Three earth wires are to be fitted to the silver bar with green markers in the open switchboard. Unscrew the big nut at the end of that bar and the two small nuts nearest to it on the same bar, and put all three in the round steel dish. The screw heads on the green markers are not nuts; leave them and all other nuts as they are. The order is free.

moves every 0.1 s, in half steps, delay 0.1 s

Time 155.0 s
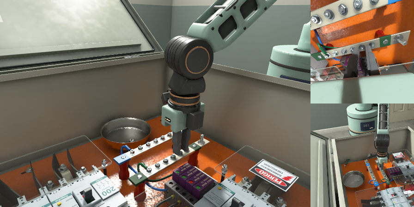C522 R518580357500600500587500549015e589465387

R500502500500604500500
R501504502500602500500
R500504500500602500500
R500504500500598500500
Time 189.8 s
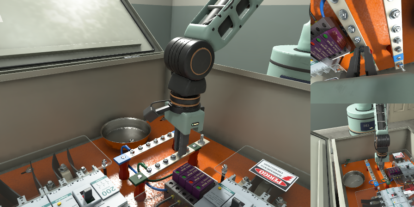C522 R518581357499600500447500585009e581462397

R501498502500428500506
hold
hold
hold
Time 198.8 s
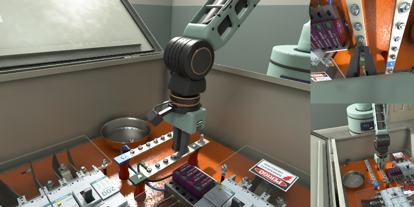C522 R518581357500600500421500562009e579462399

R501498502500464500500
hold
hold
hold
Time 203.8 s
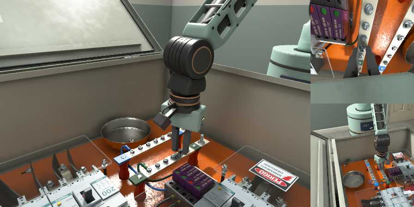C522 R518581357500600500412500548015e579461400

R500498500500544500500
R500500500500586500500
R500500500500622500500
R502500499500636500500
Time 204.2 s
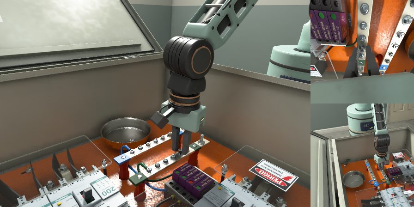C522 R518581357500600500427500568015e580462398

R501496502500640500500
R501496502500642500500
R500496500500642500500
R500498500500642500500
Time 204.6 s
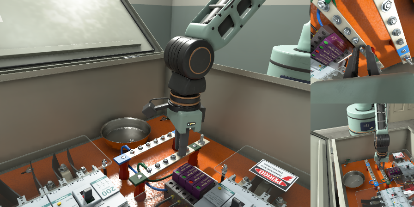C522 R518580358500600500494500600015e584463393

R502498499500642500500
R500498500500642500500
R501498502500642500500
R500498500500640500500
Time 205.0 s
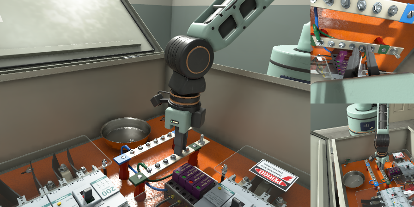C522 R518580357500600500565500576015e588465388

R500498500500640500500
R500500500500642500500
R500502500500642500500
R500502500500636500500
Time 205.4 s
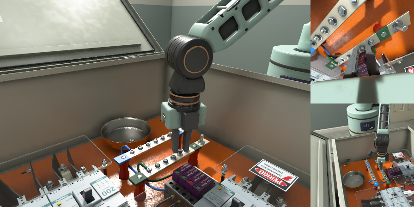C522 R518580358500600500599500510015e591467384

R500500500500606500500
R502500499500572500492
hold
R500500500500506500500
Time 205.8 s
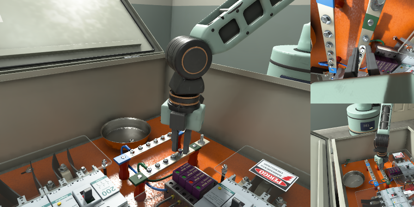C522 R518580357500600500590500456015e593469382

R500498500500460500500e498500501
R500498500500414500500
R500498500500382500500
R500498500500366500500
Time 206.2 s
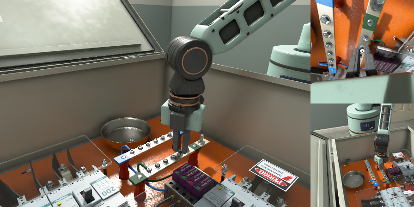C522 R518581357500600500597500476010e593469383

R500498500500360500497
R500498500500358500497
R500498500500358500500
R500498500500360500500
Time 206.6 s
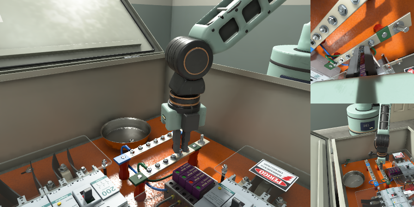C522 R518581357500600500587500549009e589466387

R500498500500360500500
R501498502500360500500
R503498501499358498500
R503498501499358498500
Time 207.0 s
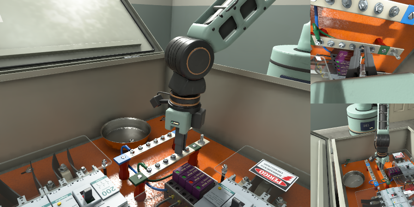C522 R518581357499600500530500595009e585463391

R503498501499358498500
R501498502500360500500
R501498502500360500500
R501498502500364500500
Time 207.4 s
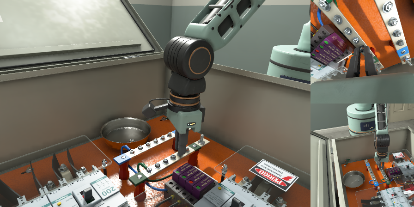C522 R518581357500600500455500589009e581462397

R501498502500394500500
R501498502500428500506
hold
R501498502500484500500
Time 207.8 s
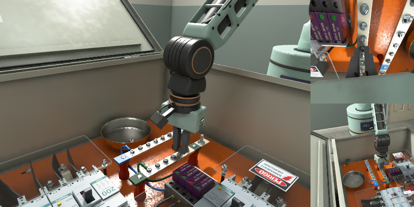C522 R518581357500600500416500554009e579461400

hold
hold
hold
R501500502500542500500
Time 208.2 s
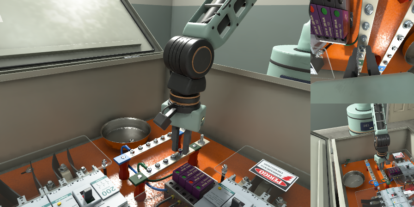C522 R518580357500600500412500548015e578461400

R501500502500586500500
R502500499500622500500
R502498499500636500500
R500498500500640500500
